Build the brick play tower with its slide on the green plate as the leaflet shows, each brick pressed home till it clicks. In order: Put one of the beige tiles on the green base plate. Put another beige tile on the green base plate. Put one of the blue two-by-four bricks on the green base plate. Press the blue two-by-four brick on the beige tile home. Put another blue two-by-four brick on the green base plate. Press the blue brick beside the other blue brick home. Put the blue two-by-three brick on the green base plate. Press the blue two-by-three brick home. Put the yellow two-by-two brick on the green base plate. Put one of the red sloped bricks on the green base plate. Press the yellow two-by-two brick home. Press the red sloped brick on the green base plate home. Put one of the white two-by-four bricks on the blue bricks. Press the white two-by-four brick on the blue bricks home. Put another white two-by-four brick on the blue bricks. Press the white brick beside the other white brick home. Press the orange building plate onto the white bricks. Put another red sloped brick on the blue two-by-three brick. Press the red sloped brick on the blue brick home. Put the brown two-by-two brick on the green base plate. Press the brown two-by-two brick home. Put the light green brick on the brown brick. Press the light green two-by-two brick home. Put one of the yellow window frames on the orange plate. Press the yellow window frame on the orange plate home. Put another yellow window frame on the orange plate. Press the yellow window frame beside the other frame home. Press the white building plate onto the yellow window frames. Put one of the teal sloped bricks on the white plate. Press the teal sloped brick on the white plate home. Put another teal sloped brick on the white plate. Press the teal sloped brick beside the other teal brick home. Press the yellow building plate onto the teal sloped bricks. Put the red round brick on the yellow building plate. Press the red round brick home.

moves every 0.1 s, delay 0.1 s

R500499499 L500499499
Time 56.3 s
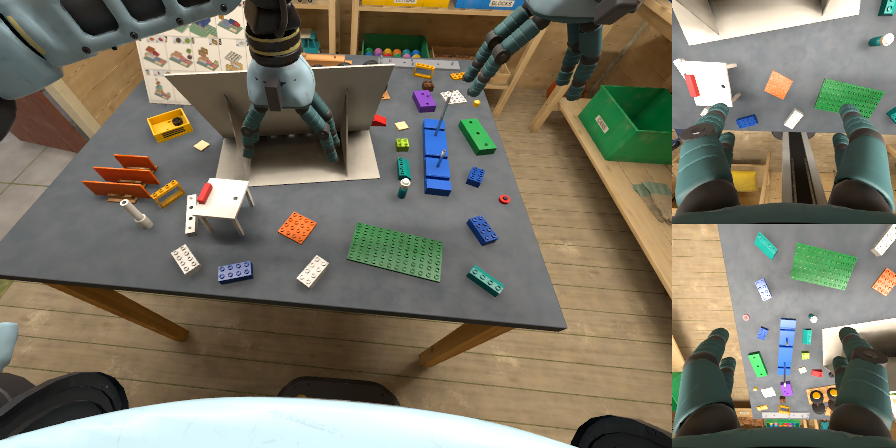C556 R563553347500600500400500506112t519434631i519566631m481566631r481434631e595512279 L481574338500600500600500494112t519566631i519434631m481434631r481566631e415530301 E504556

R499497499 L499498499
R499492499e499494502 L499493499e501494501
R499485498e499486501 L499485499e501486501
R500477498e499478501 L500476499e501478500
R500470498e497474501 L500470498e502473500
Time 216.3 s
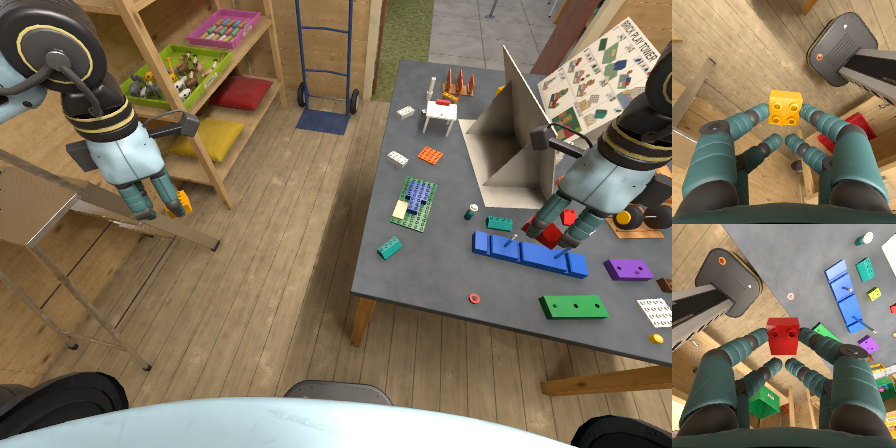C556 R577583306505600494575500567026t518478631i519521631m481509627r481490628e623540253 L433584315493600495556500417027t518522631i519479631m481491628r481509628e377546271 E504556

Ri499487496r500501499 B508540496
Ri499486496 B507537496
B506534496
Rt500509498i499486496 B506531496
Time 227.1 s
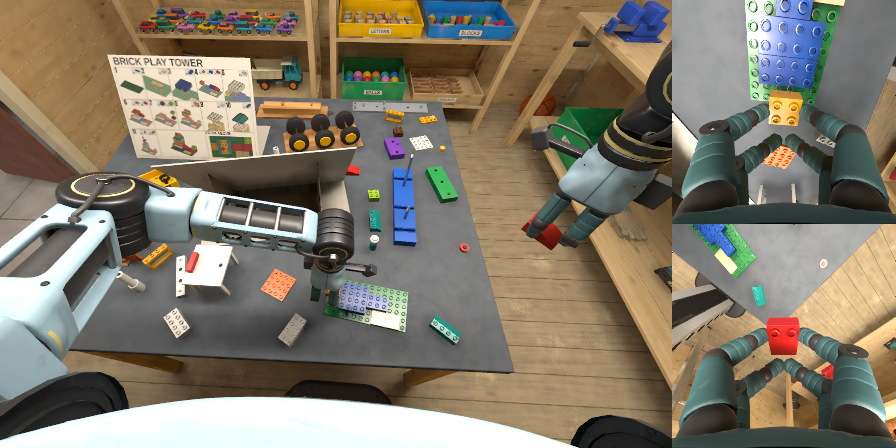C556 R577583306505600494575500567026t518478631i519521631m481506627r481493627e624540253 L493651310491600500489499401027t518522631i519479631m481491628r481509628e424574303 E504556

Rt500509498i499486496m500501501r500499501
Rt500507498i499487496m500502501r500498501
Ri499489496m500503501r500497501
Rt500505499i499491498m500505502r500495502
Ri499491498 L498503499
Ri499491498m500503501r500497501 L498507499
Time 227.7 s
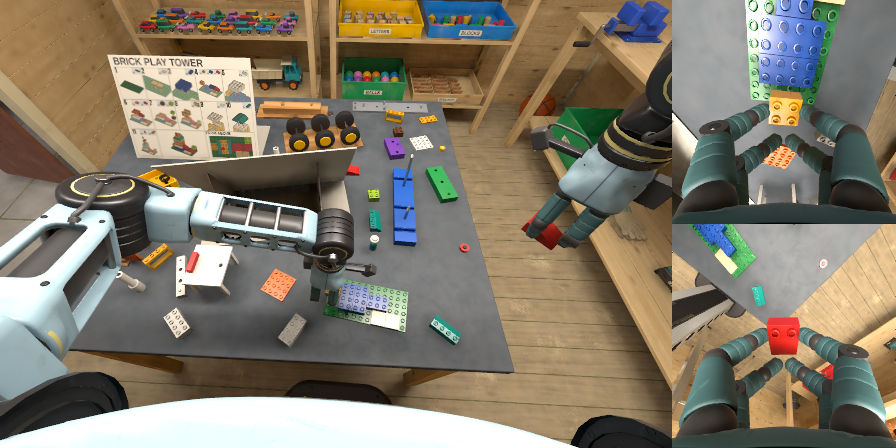C556 R577583306505600494575500567027t518478631i519521631m481510629r481489629e624540253 L493651310491600500489499401027t518522631i519479631m481491628r481509628e424574303 E504556

Ri499490497 L498513499
Ri499490497 L499516499
Ri499491497 L499516499
Ri499490497 L499513500
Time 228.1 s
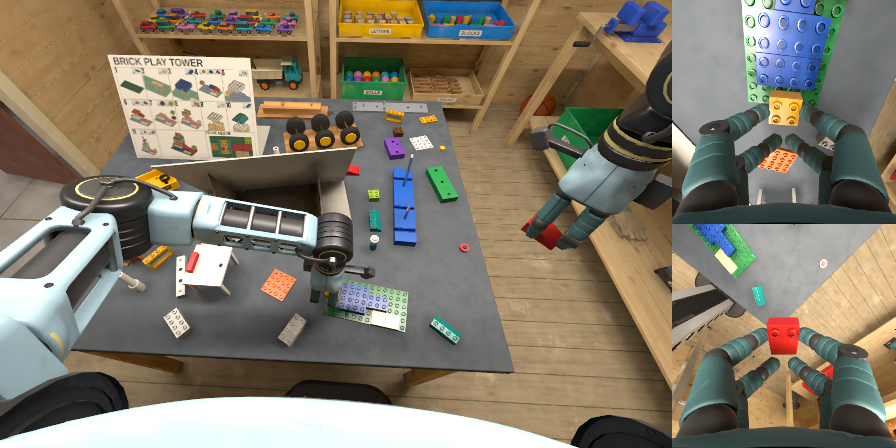C556 R577583306505600494575500567027t518478631i519521631m481512629r481487629e624540253 L492655310491600500489499401027t518522631i519479631m481491628r481509628e425576302 E504556

L499508500
Rt500506498i499490497m500499499r500501499
Ri499490497
Ri499489496
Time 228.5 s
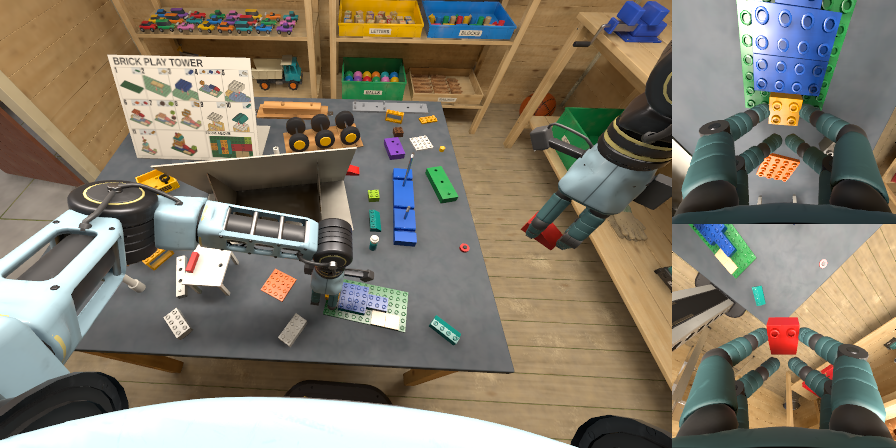C556 R577583306505600494575500567027t518478631i519521631m481512629r481488629e624540253 L492658310491600500489499401027t518522631i519479631m481491628r481509628e426577302 E504556

Rt500508498i499487496m500497499r500503499
Rt500510497i499484494m500495498r500505498
Rt500512496i499482493m500493497r500507497 L500499499
Rt500511497i499483494m500495498r500505498 L501499498
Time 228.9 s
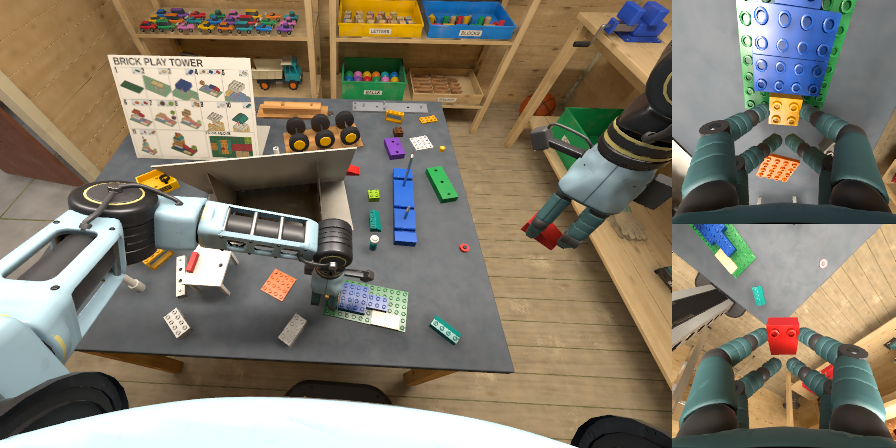C556 R577583306505600494575500567026t518478631i519521631m481508627r481491627e624540253 L492658310491600500489499401027t518522631i519479631m481491628r481509628e426577302 E504556

Ri499484494m500498499r500502499 L501500498
Rt500510498i499485495 L500501498
Ri499485495m500500501r500500501 L499502499
Rt500509498i499486496m500501501r500499501 L499503499
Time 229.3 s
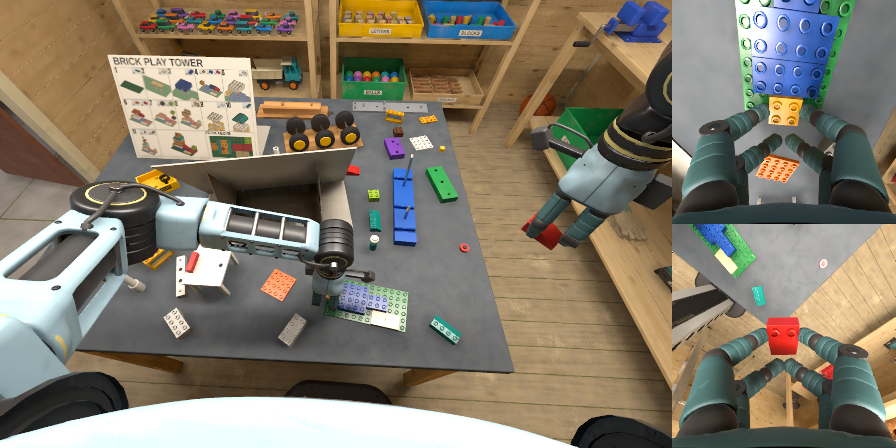C556 R577583306505600494575500567026t518478631i519521631m481507627r481493627e624540253 L493658310491600500489499401027t518522631i519479631m481491628r481509628e426578302 E504556

Rt500508498i499487496m500502501r500498501
Rt500507498i499489497m500503501r500497501
Rt500505498i499491497m500505501r500495501
Rt500505499i499492498m500505502r500495502
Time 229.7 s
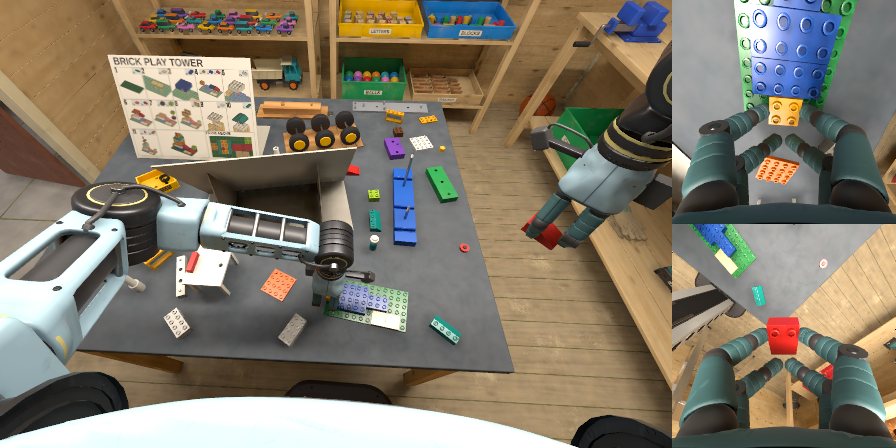C556 R577583306505600494575500567027t518478631i519521631m481510628r481490628e624540253 L493659310491600500489499401027t518522631i519479631m481491628r481509628e426578302 E504556

Ri499492498
Rt500508498i499488496m500498499r500502499
Rt500510497i499485495m500494498r500506498 Lt500494498i500510497
Rt500509497i499486495m500495498r500505498 Lt500498499i500503499
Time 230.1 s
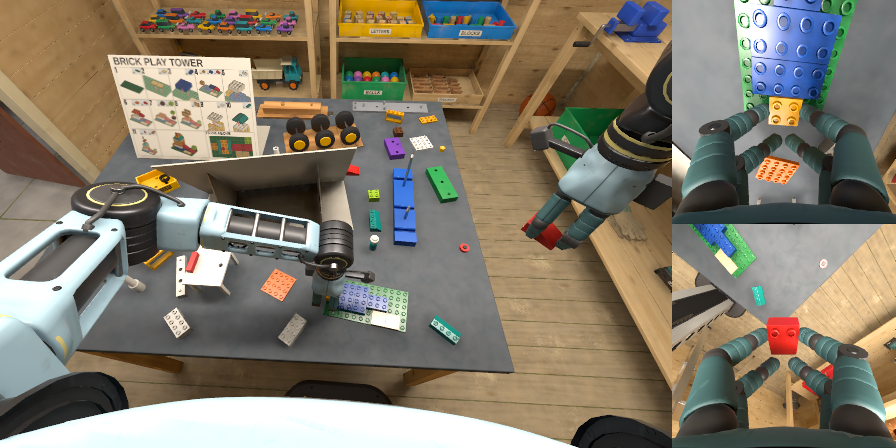C556 R577583306505600494575500567026t518478631i519521631m481511628r481489628e624540253 L493659310491600500489499401027t518522631i519479631m481491628r481509628e426578302 E504556

Rt500508498i499487496m500498499r500502499 Lt500501500i500499500m500499500r500501500
Rt500507498i499488496m500501500r500499500 Lt500503500i500497500m500497500r500503500
Ri499489497m500502501r500498501 Lt500505500i500495500m500494500r500506500
Rt500506499i499489497m500503501r500497501 Lt500508500i500492500m500486502r500514502
Ri499489497 Lt500504500i500495500m500486502r500514502
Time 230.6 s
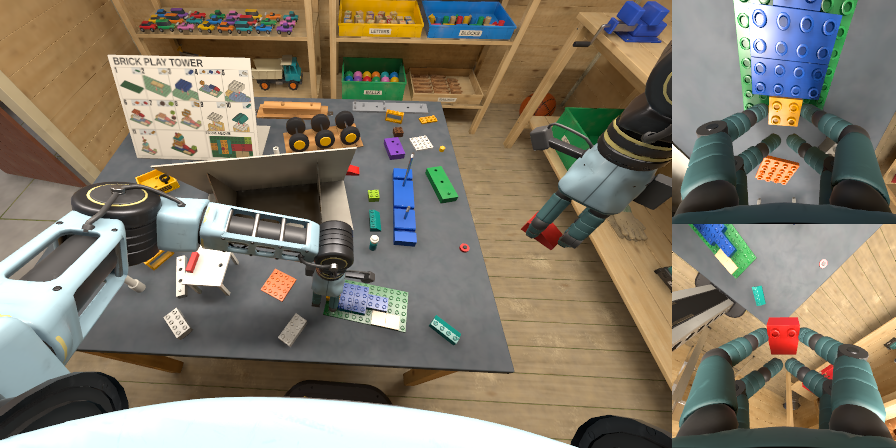C556 R577583306505600494575500567027t518478631i519521631m481509628r481490628e624540253 L493659310491600500489499401035t518526631i519475631m481487628r481513628e426578302 E504556

Ri499489497 Lt500501500i500498500m500488502r500512502
Ri499490496 L499499499m500493502r500507502
Ri499490497 L499494499t500499500r500504501
Ri499490497 L499489499m500498501
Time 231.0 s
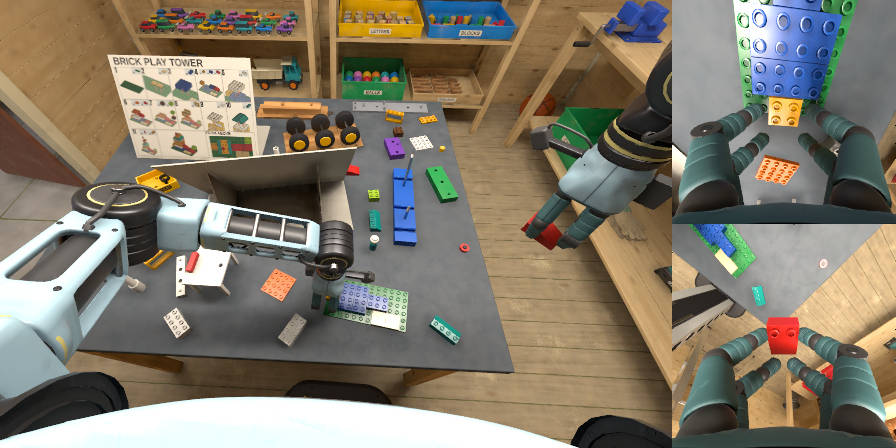C556 R577583306505600494575500567027t518478632i519521631m481511628r481489628e624540253 L493659310491600500489499401041t518529631i519471631m481474631r481526631e426578302 E504556

Ri499490497 L499485500r500502500
Rt500507498i499490497 L499485499500501500500
Ri499490497 L499488500501505500500
Ri499490497 L499491501501508499500t500495500i500505500m500505500r500496500
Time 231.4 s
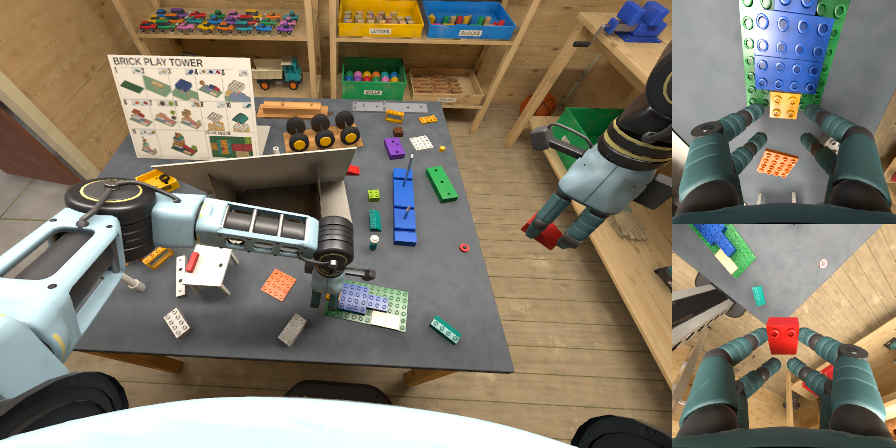C556 R577583306505600494575500567027t518478632i519521631m481511628r481489628e624540253 L493654310491600501488500401041t518528631i519471631m481473631r481528631e425576303 E504556

Ri499489497m500499500r500501500 L500495500500508499500
Ri499489497 Lt500495500m500505500r500496500
Ri499489497 L499499499500502500500t500495500i500505500m500505500r500496500
Ri499489497 Lt500495500i500504500m500505500r500496500
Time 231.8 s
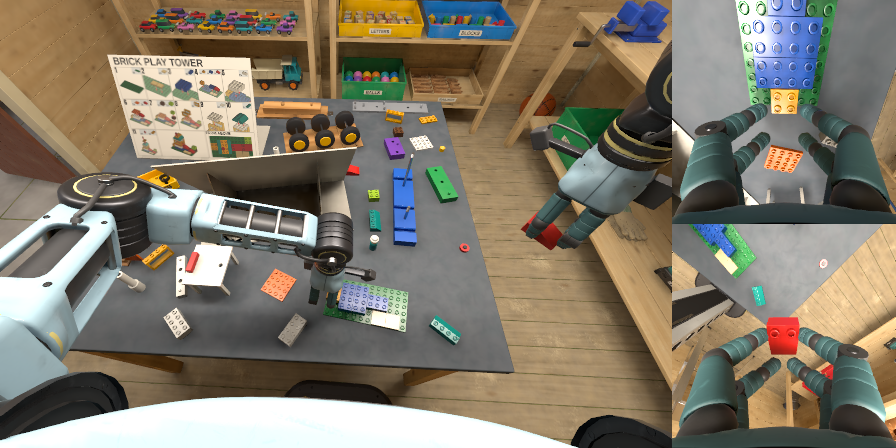C556 R577583306505600494575500567027t518478631i519521631m481510628r481489628e624540253 L493653310492600501481500402031t518523631i519476631m481477631r481524631e425575303 E504556

Ri499489497m500501500r500499500 Lt500495500i500504500m500505500r500496500
Rt500506498i499490497 Lt500495500i500504500m500505500r500496500
Ri499491497m500502500r500498500 Lt500495500i500504500m500505500r500496500
Ri499490497 Lt500495500i500504500m500505500r500496500
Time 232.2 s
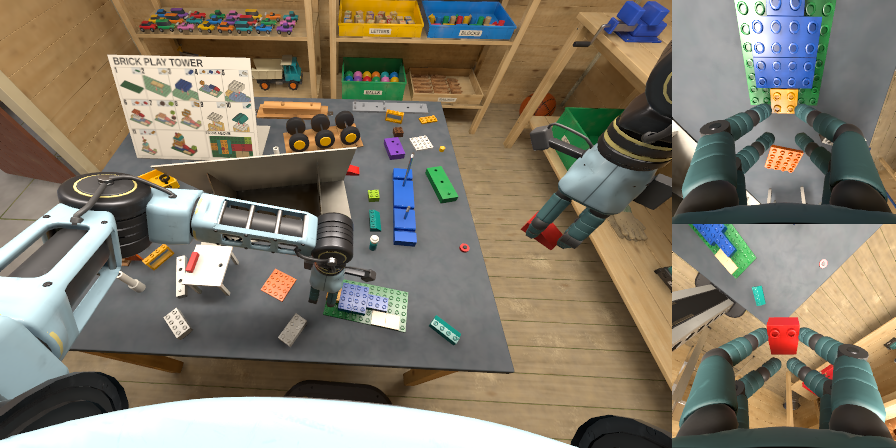C556 R577583306505600494575500567027t518478631i519521631m481511628r481489628e624540253 L493653310492600502480500402020t518517631i519481631m481483631r481520631e425575303 E504556

Rt500508498i499487496m500498500r500502500 Lt500495500i500504500m500505500r500496500
Rt500510497i499483494m500494498r500506498 Lt500495500i500504500m500505500r500496500
Rt500512496i499481493m500492497r500508497 Lt500495500i500504500m500505500r500496500
Rt500511497i499483494m500494498r500506498 Lt500495500i500504500m500505500r500496500
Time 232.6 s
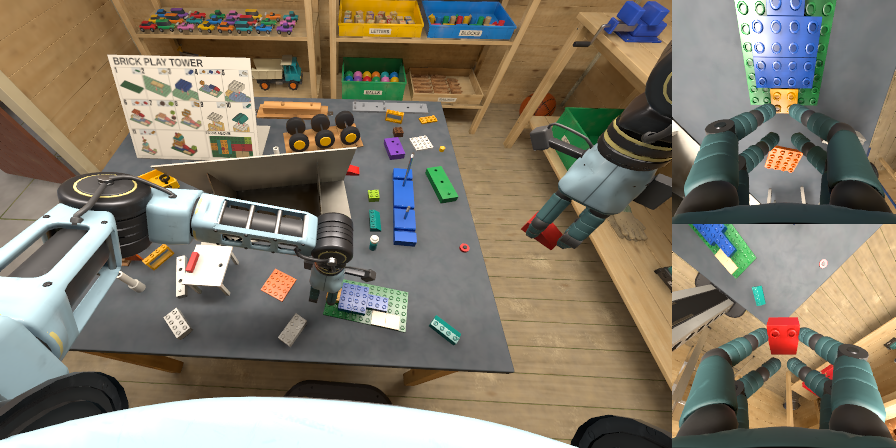C556 R577583306505600494575500567026t518478631i519521631m481509628r481491628e624540253 L493653310492600502481500402009t518511631i519485631m481489631r481515631e425575303 E504556

Rt500510498i499484495m500499500r500501500 Lt500495500i500504500m500505500r500496500
Rt500508498i499486496m500501501r500499501 Lt500495500i500504500m500505500r500496500
Ri499487496m500502501r500498501 Lt500498499i500504499m500504498r500497499
Rt500506498i499490497m500504501r500496501 L499500500t500489495i500517493m500517492r500484493
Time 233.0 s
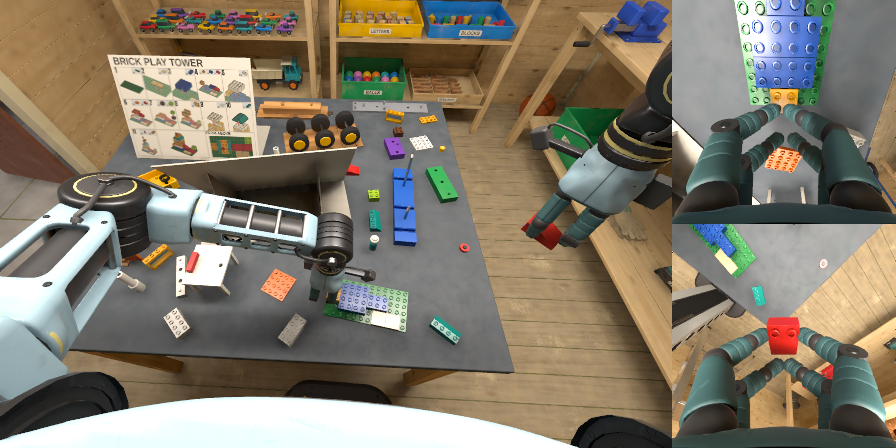C556 R577583306505600494575500567026t518478631i519521631m481507628r481492628e624540253 L493653310492600502481500402000t518505631i519489631m481494631r481511631e425575303 E504556

Rt500505499i499492498m500506502r500494502 L499503500t500481488i500529482m500529480r500471482
Rt500504499i499493498m500506502r500494502 L499507499t500479487i500531479m500530478r500469480
Rt500505499i499491498m500503501r500497501 L499508499t500486492i500522487m500521486r500478487
Rt500506499i499490497m500499500r500501500 L499508499t500493496i500513493m500512493r500488494
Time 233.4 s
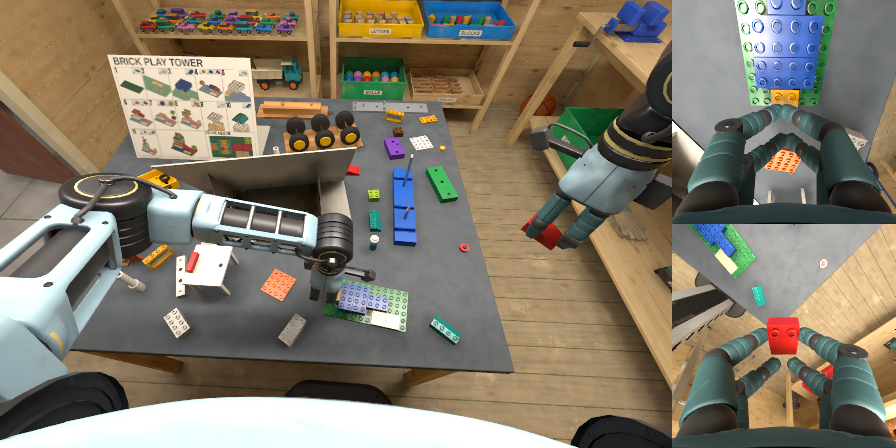C556 R577583306505600494575500567027t518478631i519521631m481513629r481487629e624540253 L493654310492600502481500402000t518502629i519493630m481498629r481508629e425575303 E504556

Rt500508498i499488496m500497499r500503499 L499507499t500500499i500503498m500502498r500498498
Ri499488496 L499507499t500501500i500499499m500499499r500501499
Rt500507498i499489496 L499508498t500501500i500499500
Rt500506498i499490497m500501500r500499500 L499508498t500492496i500514493m500514492r500485493
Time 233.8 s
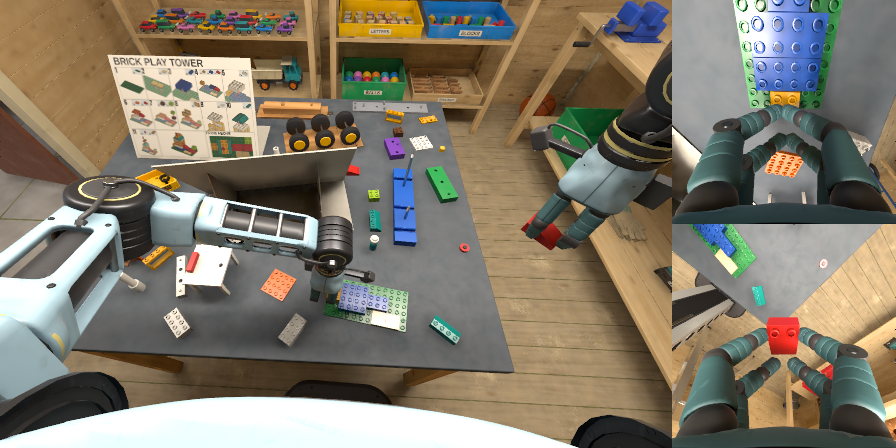C556 R577583306505600494575500567027t518478631i519521631m481511629r481489629e624540253 L493656311492600502481500402000t518503629i519491629m481496629r481510629e425576303 E504556

Ri499491497 L499508498t500483489i500528483m500528480r500472482
Rt500505499i499492498m500502501r500498501 L499508498t500477484i500533476m500533473r500466475
Rt500506498i499490497m500501500r500499500 Lt500477485i500532478m500532474r500467476
Rt500508498i499487496m500497499r500503499
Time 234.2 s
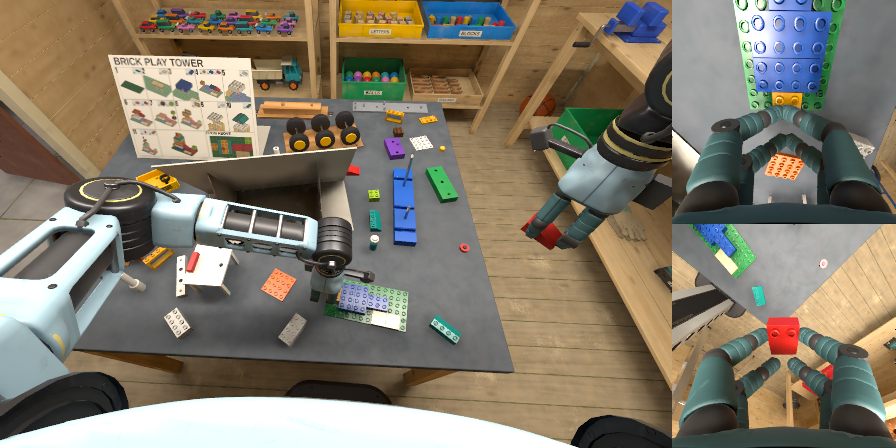C556 R577584306505600494575500567027t518478631i519521631m481512629r481488629e624540253 L493656311493600502481501402000t518503628i519494627m481498628r481507628e425576303 E504556

Ri499487496 L499503497m500532475r500467476
Ri499486496m500496499 L499499497t500502503i500495505m500498503r500501503
Ri499487496m500498499 L499494497t500501503i500496505
L499489497t500511502i500491504m500487502r500508502
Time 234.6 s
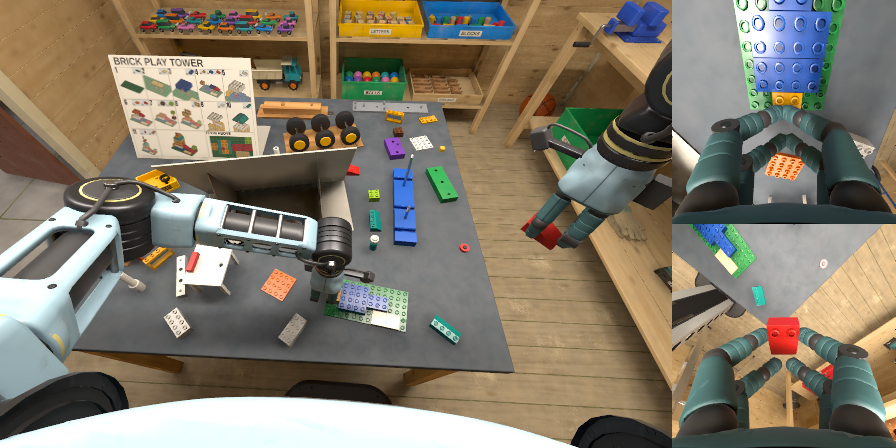C556 R577583306505600494575500567026t518478631i519521631m481509628r481490628e624540253 L493656311492600502481501402000t518504630i519493628m481496630r481508630e425576303 E504556

Rt500507498i499488496m500501500r500499500 L499484498t500519500i500480501m500477500r500519500
Ri499489497m500502501 L499480498t500524500i500480500m500475500r500521500
Ri499489497m500503501r500498501 L499480499t500518500i500484500
Ri499489497m500502501 L499482499
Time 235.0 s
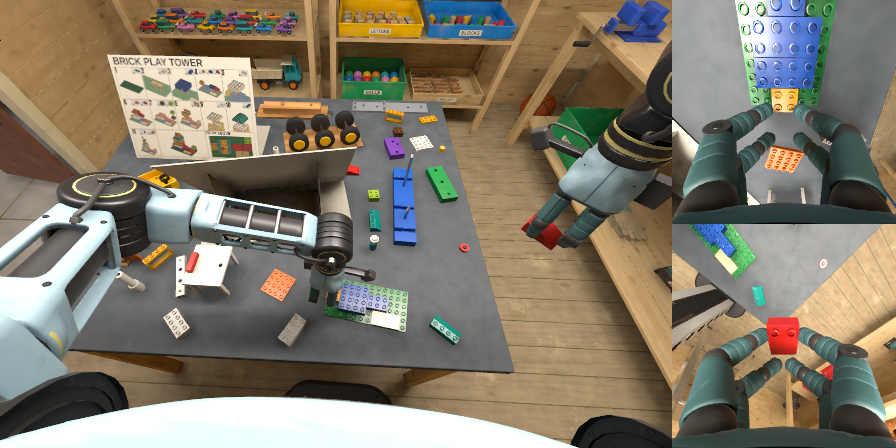C556 R577583306505600494575500567027t518478631i519521631m481509628r481490628e624540253 L493651310492600502480500402034t518525631i519474631m481475631r481525631e424573303 E504556

Ri499489496m500501500r500499500
Ri499489497 L499494499
Ri499489497
Ri499488496m500499499r500501499
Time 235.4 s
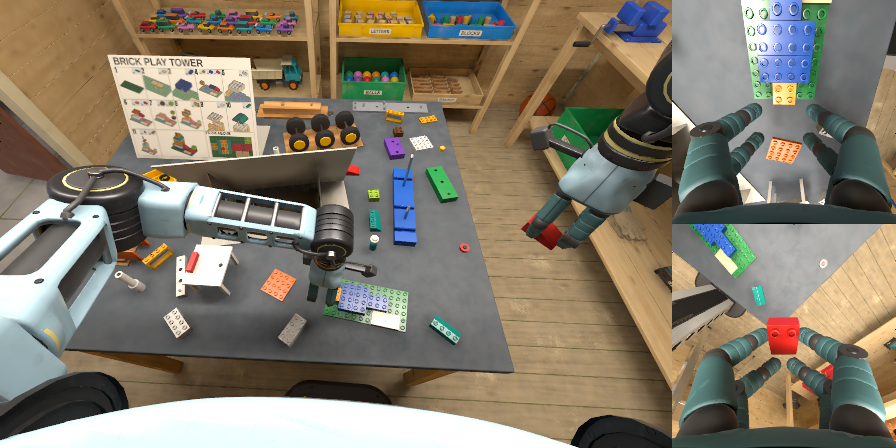C556 R577583306505600494575500567027t518478631i519521631m481511628r481489628e624540253 L493647310492600502480500402045t518531631i519469631m481469631r481531631e424572304 E504556

Rt500508498i499486495m500498499r500502499
Ri499486495m500497499r500503499
R495506498500499500500t500509497i499485495m500497499r500503499 L495495500500498500500t500499500i500501500m500501500r500499500
R487518498500498500500i499485495 L486485501500495500500
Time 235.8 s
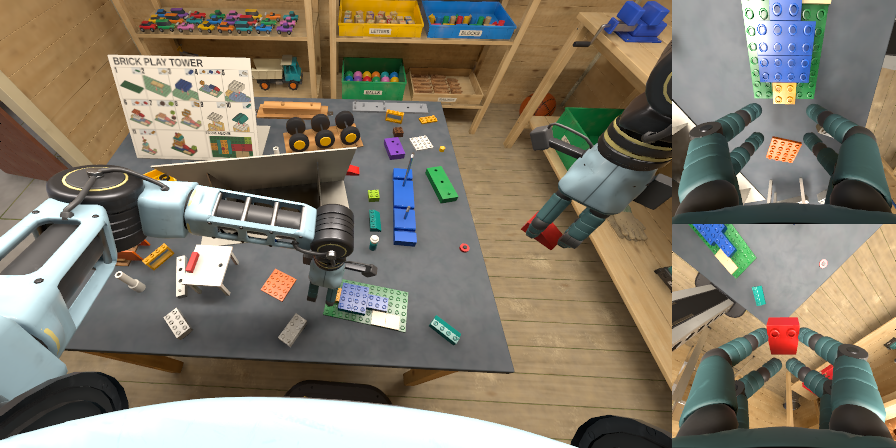C556 R577583306505600494575500567026t518478631i519521631m481509627r481491628e624540253 L493647310492600502481500402045t518531631i519469631m481469631r481531631e424572304 E504556

R478533497500494500500t500509498i499486495m500499500 L476474502500486500500
R470546496500489499500i499486495r500500501 L467465502500472500500
R464556495500484499500i499486495m500501500 L461458503500458500500
R460563494500481500500t500508498i499487496r500499501 L458453503500449500500
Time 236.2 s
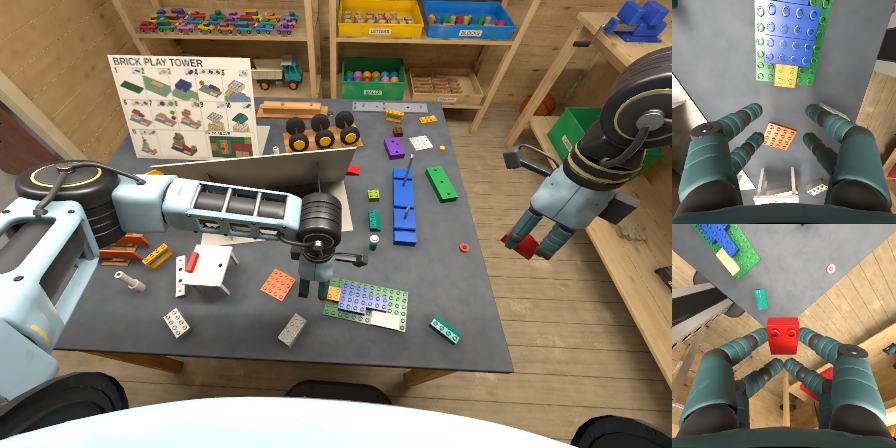C556 R570595305507600494569500572026t518478631i519521631m481508627r481492628e622541259 L485638311492600500501500400044t518530631i519470631m481469631r481530631e413567301 E504556

R458568494501479500500t500507498i499489496m500502501r500498500e483510539 L455450504500444500500
R457570494501478500500t500506498i499490497m500504501r500497500e478512544 L454448504499442501500
R457570494501477500500i499491498m500504502r500496501 L453448503499441501500
R457570494500477500500i499491497 L453448503499441501500
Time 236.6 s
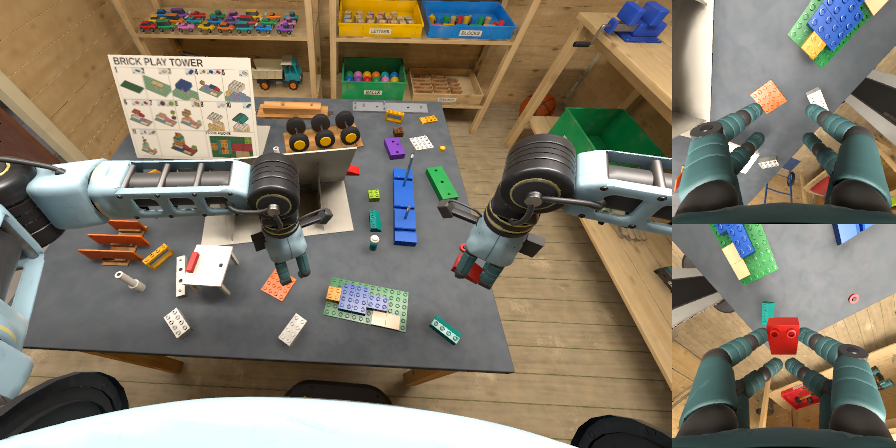C556 R556618304509599495550499587027t518478631i519521631m481510628r481490628e615545273 L471621312494600495561500421044t518530631i519470631m481469631r481530631e398560294 E504556

R458567494500478501500t500508498i499487496m500498500r500502500 L453448503499441501500
R462561494501480501500t500510497i499484494m500494498r500506498 L453448503499441501500
R467552495501484501500i499483494 L453449503499441501500
R473543495501489501500i499485495m500497499r500503499 L453449503499441501500
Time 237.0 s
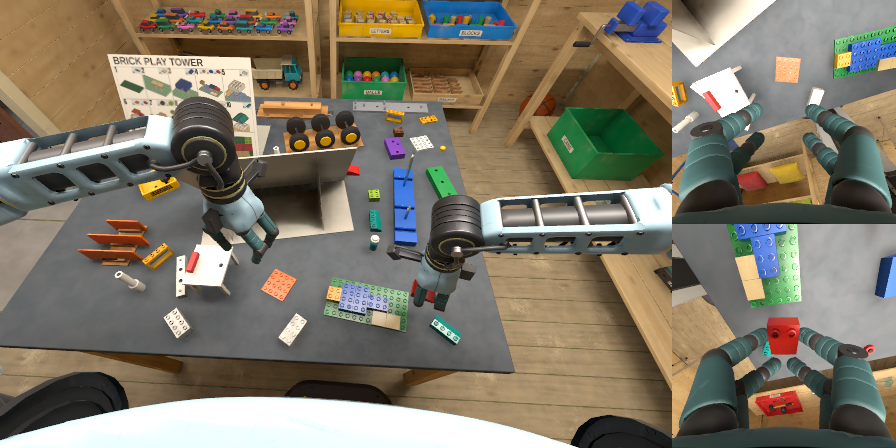C556 R543640302510599497527500596026t518478631i519521631m481508628r481491628e603555286 L455604313499600492597500477044t518530631i519470631m481469631r481530631e386553282 E504556

R481531497501493501500t500508498i499486496m500501500r500499500 L454452503499443501500
R490517498i499487496 L457457502499448500500
Rt500507499i499488497m500503501r500497501 L462466502499458500500
Ri499489497 L467476501500471501500
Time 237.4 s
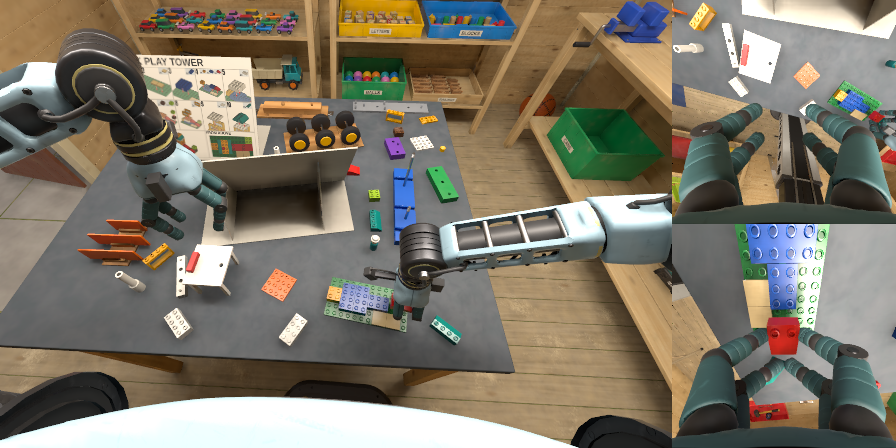C556 R537650301510599498519500598026t518478631i519521631m481508628r481492627e598560290 L440588314504600492592499540044t518530631i519470631m481469631r481530631e379549270 E504556

Ri499489497 L475486501500483501500
Rt500506499i499489497m500502501r500498501 L486493501500492501500
Rt500505498i499491497m500503501r500497501
Rt500505499i499492498m500504501r500496501
